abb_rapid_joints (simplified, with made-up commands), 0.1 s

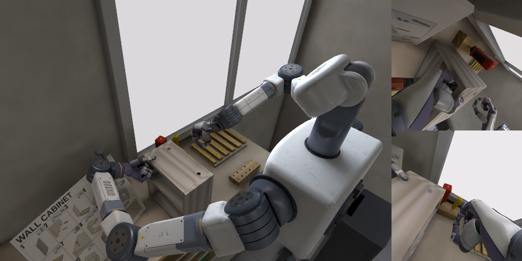R joints 90 36 -103 121 44 -73 102, 509 -58 262, 2 16 -99, 100 -5 1, 3, tips 18 34 106, 19 59 108, 6 45 63, -11 43 56, -22 42 51. L joints 48 35 -47 63 118 -86 83, 569 132 249, -27 -94 20, -3 21 98, 11, tips 15 -33 124, 24 -59 126, 7 -58 125, -10 -43 56, -22 -41 51. Torso joints 919. Base. Camera -71 545 1031, 54 -55 -64, -69 -73 4
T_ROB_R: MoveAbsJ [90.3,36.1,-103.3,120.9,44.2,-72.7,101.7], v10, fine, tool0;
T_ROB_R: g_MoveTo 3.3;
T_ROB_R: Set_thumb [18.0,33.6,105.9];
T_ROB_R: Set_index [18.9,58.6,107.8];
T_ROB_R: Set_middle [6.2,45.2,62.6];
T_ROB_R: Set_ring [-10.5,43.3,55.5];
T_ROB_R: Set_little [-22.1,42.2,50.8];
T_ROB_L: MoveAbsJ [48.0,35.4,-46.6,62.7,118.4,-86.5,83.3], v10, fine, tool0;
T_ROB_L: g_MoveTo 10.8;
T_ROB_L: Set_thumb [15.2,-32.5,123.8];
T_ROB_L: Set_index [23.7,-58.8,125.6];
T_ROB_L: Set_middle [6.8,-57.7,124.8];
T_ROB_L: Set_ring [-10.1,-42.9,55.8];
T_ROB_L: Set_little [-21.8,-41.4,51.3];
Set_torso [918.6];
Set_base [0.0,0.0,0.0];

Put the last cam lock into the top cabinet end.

T_ROB_R: MoveAbsJ [92.9,35.5,-101.7,123.9,48.8,-69.2,93.9], v300, fine, tool0;
T_ROB_R: g_MoveTo 0.1;
T_ROB_R: Set_thumb [18.1,36.9,104.4];
T_ROB_R: Set_index [19.6,53.6,105.5];
T_ROB_R: Set_middle [6.2,44.4,63.1];
T_ROB_R: Set_ring [-10.3,42.8,55.6];
T_ROB_R: Set_little [-21.3,41.3,51.6];
T_ROB_L: MoveAbsJ [47.8,35.3,-46.7,62.4,118.1,-86.4,82.8], v50, fine, tool0;
T_ROB_L: g_MoveTo 0.0;
T_ROB_L: Set_thumb [15.9,-69.5,104.7];
T_ROB_L: Set_index [21.2,-44.8,120.2];
T_ROB_L: Set_middle [6.2,-50.3,121.6];
T_ROB_L: Set_ring [-10.2,-43.2,55.6];
T_ROB_L: Set_little [-21.4,-41.4,51.3];
Set_base [0.0,0.2,0.0];
